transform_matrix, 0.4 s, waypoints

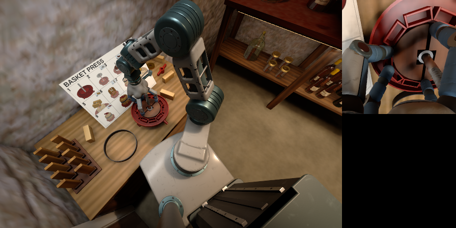R 447 38 80, -5 -2 -100, -90 43 4, 82, tips 0 -25 157, 75 0 158, 0 76 158, -25 0 157. Base. Camera -5 129 738, 40 -25 -88, -52 -85 0
matrix: -0.426 -0.903 -0.054 0.447 -0.904 0.428 -0.017 0.038 0.039 0.042 -0.998 0.080; gripper: 0.082; thumb: 0.000 -0.025 0.157; index: 0.075 0.000 0.158; middle: 0.000 0.076 0.158; ring: -0.025 0.000 0.157
base: 0.000 0.000 0.000

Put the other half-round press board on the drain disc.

matrix: -0.440 -0.893 -0.095 0.444 -0.895 0.445 -0.032 0.039 0.071 0.071 -0.995 0.079; index: 0.077 0.000 0.158
